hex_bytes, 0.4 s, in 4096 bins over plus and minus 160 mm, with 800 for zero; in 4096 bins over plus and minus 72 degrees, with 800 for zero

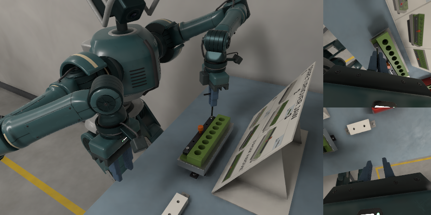R -119 433 395, 0 100 0, -55 0 -84, 30. L 145 440 686, 0 100 2, 21 2 -98, 5. Base. Camera 586, -4 55 83, 100 6 0

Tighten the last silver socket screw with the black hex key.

800800800800800800B9B8027FC7FB8098012A0FFF800800800
